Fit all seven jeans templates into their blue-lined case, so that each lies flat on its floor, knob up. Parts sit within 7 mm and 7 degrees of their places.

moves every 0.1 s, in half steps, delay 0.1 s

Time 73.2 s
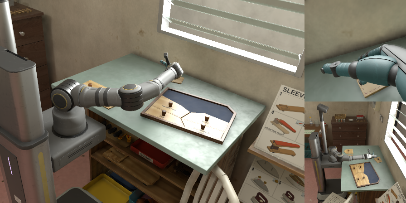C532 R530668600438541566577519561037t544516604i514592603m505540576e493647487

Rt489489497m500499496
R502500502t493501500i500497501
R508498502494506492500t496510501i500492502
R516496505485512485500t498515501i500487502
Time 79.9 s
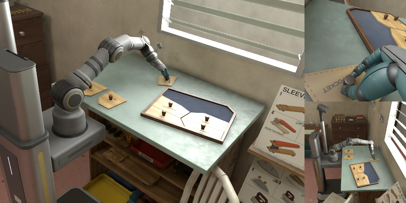C532 R535679599545587520543498410007t513526604i513552606m505538553e467624543

R500500500502500496500t500498500i500501500
R500486500t500498500i500502499
R500474498500496498500t500497500i500503500
R502464496500480500500t500492500i500508500m500499503
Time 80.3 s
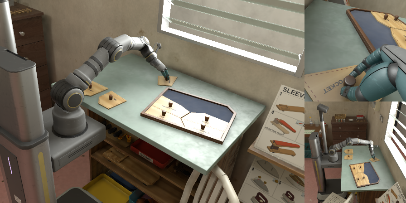C532 R535678599547586520543498410010t513524605i513554606m505538553e467623543

R504464494500460502500t500491500i500510500
R507468492498438504500m500498506
R507476490498422506500m500499506
R507484488496412506500m500500505e490432408
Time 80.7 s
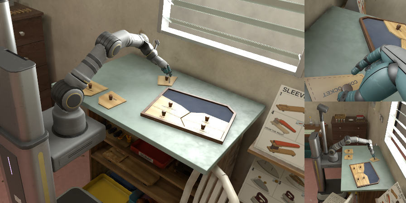C532 R535673599540587530562498422022t512515605i513564606m505536558e466616537

R507490488496406506500m500501503
R507494488496404504500
R509496489494404504500m500500501
R509498491494406502500
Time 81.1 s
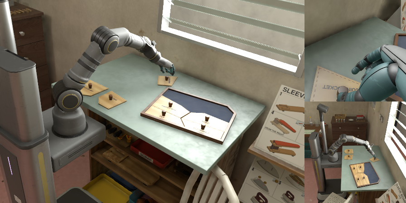C532 R536671597517589543593500463024t512514605i513565606m505537562e464606523

R510498493496408502500
R510498493496416500500e554522425
R512496495498428500500
R510494495500444500500
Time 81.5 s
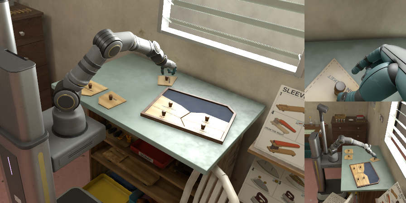C532 R536672596494591542599500513024t512514605i513565606m505536562e468605512

R508494498500458500500
R506494498500474500500
R504498498500486500500
hold
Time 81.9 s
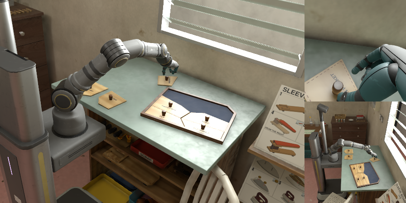C532 R537671596485591539594500535024t512514605i513565606m505536562e476611504

R500500500
hold
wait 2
R496516508t500503500i500496500
R495532514t500505500i500494500
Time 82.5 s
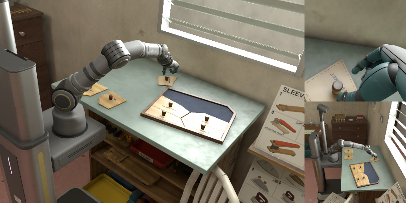C532 R537671596485591539593500536024t512514605i513565606m505536562e477612503

R493542520t500505500i500494500
R493542518502500500500t500505500i500494500
R495530512t500505500i500494500
Rt500504500i500494500
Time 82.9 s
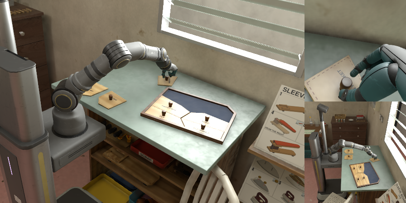C532 R536677599485591539593500536015t513520605i513558606m505536562e478613506

Rt500505500i500493500
Rt500505500i500493500
Rt500505500i501493500
Rt500503499i501495498
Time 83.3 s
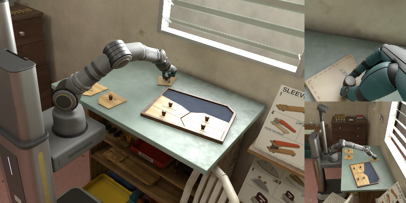C532 R536679599485590540593500536007t513524605i513552606m505536562e478613506

Rt501507498i502492497m500500499
Rt501509497i502491496m500500497
R500488500
R500466500t501510497i501490497m500500497
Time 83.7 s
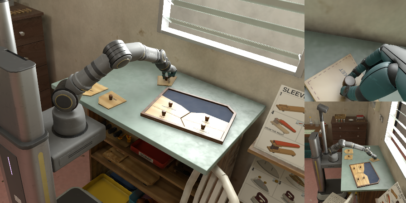C532 R536679599485590540593500536006t513525605i514550606m505536560e478613506

R503444490500512500500m500500497
R505430476500532500500
R508430459498552500500
R507440445498570500500m500500497e421442521
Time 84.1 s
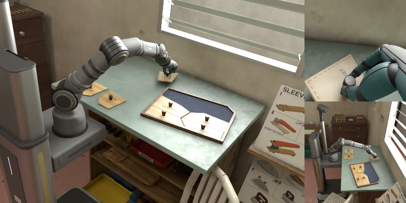C532 R536670597488590541596500527006t513525604i513550606m506537557e475610506

R510454435498580500500
R512468431500586500500
R514480431500588498500t501509498m500501498
R512490431500590498500
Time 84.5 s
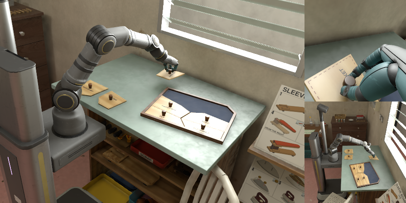C532 R538663587506591542599501484006t513525604i513550606m506537554e463601510

R514494431498590498500
R514498431498590498500
R514500433498588500500
R512500435498588500500
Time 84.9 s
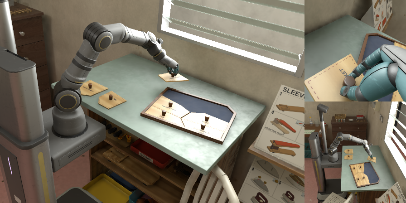C532 R541662575526590534579500439007t513524605i513550606m506538553e459600514

R512502435498588500500e536530530
R512504435496588500500
R514510437496586500500
R514518441498580500500
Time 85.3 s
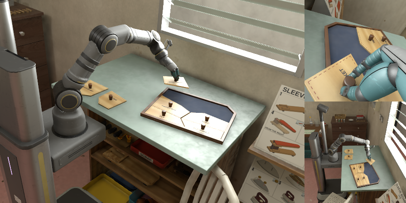C532 R543662564539591517541500409007t513524605i513550606m506538553e464604519

R511528449498570500500
R509538455498558500500
R506542468498542500500
R505542480498526500500
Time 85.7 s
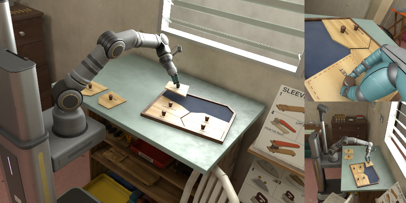C532 R545667556542591501503500400007t513524605i513550606m506538553e470611524

R502534492
R502522496500506500500
hold
hold
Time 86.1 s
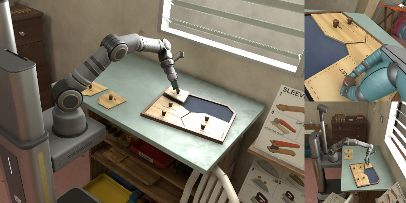C532 R546672554542591497495499400007t513524605i513550606m506538553e473614526

R500500500
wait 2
R498504500500498500500
R498510498
R498516498
R500518498
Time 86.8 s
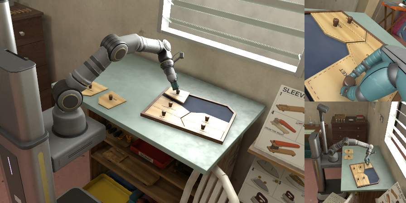C532 R546673554542591497495499400007t513524605i513550606m506538553e473614526

R498516502
R496512504
R491508511
R487504513
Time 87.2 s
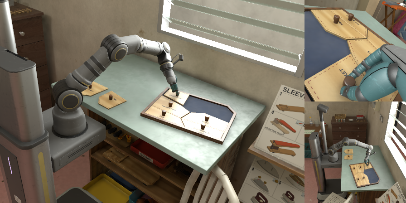C532 R545676554542591497495499400007t513524605i513550606m506538553e473615526

R489502511
R494502506
hold
hold
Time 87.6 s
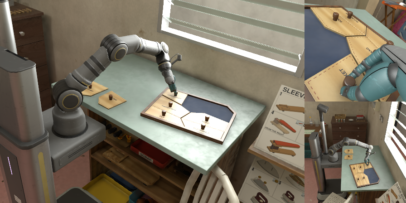C532 R544676555542591497495499400007t513524605i513550606m506538553e473615527

hold
Rt501507498i501493498
R500500500500498498500t500502499i500498499
R500500500500498496500t500499500i500501500
R498498500t500498500i500501500
R500486500t500498500i500501500
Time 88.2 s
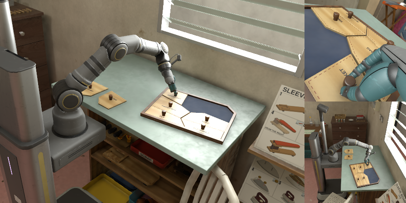C532 R544677555543590497496499400008t513524604i513551606m506538553e472614527

R498472500500498498500t500497500i500502500
R492456504500482498500t500495500i500507499m500500501e483472479
R484448507500462498500t500490500i500512499m500499504
R477452511500436500500t500492500
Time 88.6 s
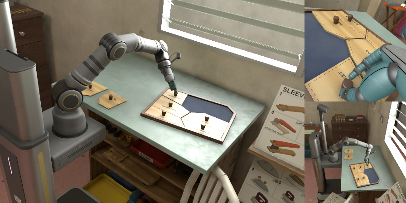C532 R543673556544590499498499400013t513521605i513554606m506538553e471612526

R471460514502418500500t500496500m500500505
R467470518502408500500m500500505
R465478518502404498500m500500505
R465486518500404498500
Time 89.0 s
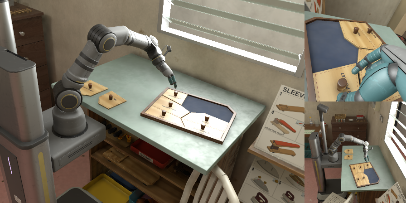C532 R539666559541589517538500407025t513514605i513564605m506537559e460601517

R465490518500404498500
R465496520500404500500
R467498520502404502500
R471498520502412502500
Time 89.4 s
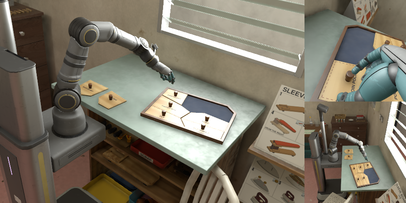C532 R533664562527589536580499440024t513514605i513565605m506537562e446594509

R477496517504422500500
R483496515504436498500
R489496513504448498500
R491498511502456498500
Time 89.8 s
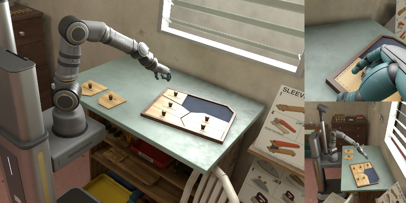C532 R527664566507589545598501483024t513514605i513565605m506537562e439592506

R491498511502458500500
R489500513500456500500
R487498515502452500500
R483500519502438500500
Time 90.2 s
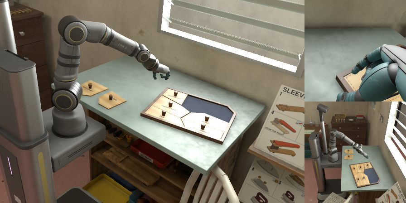C532 R525664567497589546600500507024t513514605i513565605m506537562e439592505

R479498523502426500500
R476496526504412500500
R472496528504406500500e575520477
R470496528504402500500
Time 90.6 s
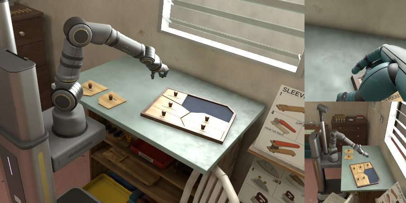C532 R521664570480589542590501543024t513514605i513565605m506537562e444593504

R470498528502402502500
R468498528502402502500
R468502530502402502500
R468506528502402502500
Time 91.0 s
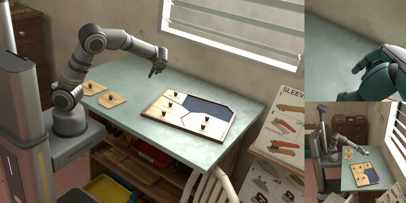C532 R515664574460588526555500584024t513514605i513565605m506537562e459598501

R466510528500404502500
R468516526500410502500
R469524524500420502500
R477530519500438502500
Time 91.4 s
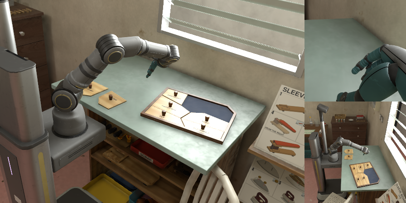C532 R509665578452588502503500600024t513514605i513565605m506537562e473608505

R483534515500454500500
R491526509
R494514504500488500500
R498504502
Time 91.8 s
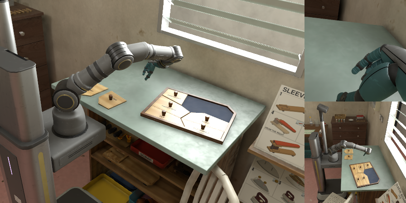C532 R506670580453587487473500596024t513514605i513565605m506537562e480616511

hold
hold
B499500500
B493500500
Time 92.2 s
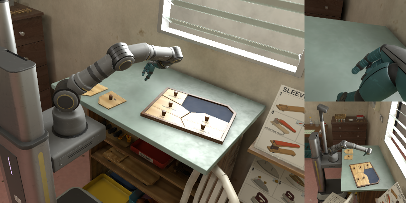C532 R506671581453587487472499596024t513514605i513565605m506537562e481617511

B480501500
B466502500
B454503500
B445504500
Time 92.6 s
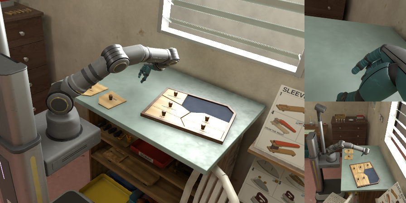C532 R500671573453587487472500596024t513514605i513565605m506537562e476617505

B440504500
B438504500
B441504500
B447504500
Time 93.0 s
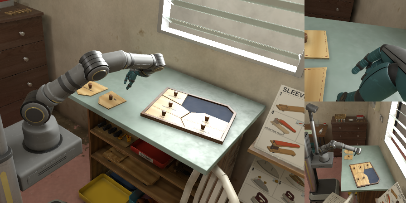C532 R483671553453587487472499596024t513514605i513565605m506537562e460617487

B456503500
B468502500
B482501500
hold
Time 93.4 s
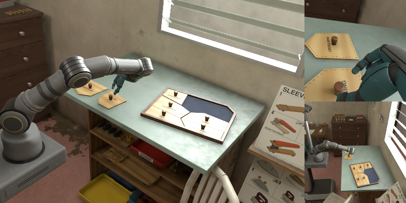C532 R472670540453588487472499596024t513514605i513565605m506537562e447617472

hold
hold
hold
R502504504
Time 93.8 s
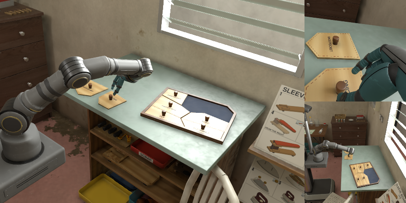C532 R472671540453587487472499596024t513514605i513565605m506537562e446617471

R502510508
R496520506
R490528501
R484534497
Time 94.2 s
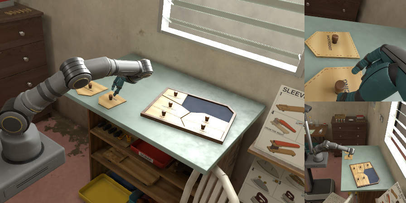C532 R472673541453587487472499596024t513514605i513565605m506537562e447618472

R482536493
R486526495
hold
hold
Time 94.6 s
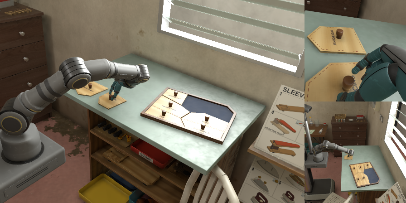C532 R469678540453587487472499596024t513514605i513565605m506537562e447617470

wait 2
R500500502498502498500t500505500i500496500
R498502502
Rt500505500i500496500
Rt500505500i500496500
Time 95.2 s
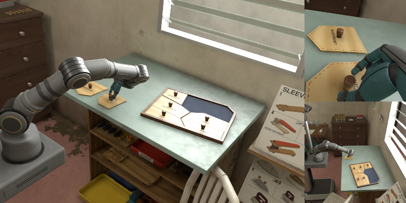C532 R469678541454588487473500596020t513517605i513562605m506537562e446617470

Rt500504500i500496500
Rt500504500
Rt500505500i500496500
Rt500505500
